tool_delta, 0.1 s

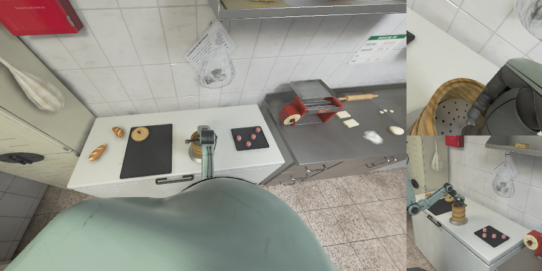R -13 756 479, -4 100 3, -3 -3 100, 1, tips 19 42 148, 21 72 150, 8 53 78, -13 50 69. Base. Head 26 56. Camera 927, 0 83 56, 100 0 0

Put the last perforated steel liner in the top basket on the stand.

R500500500500500500503t500497500i499503500r500500500 B500500500
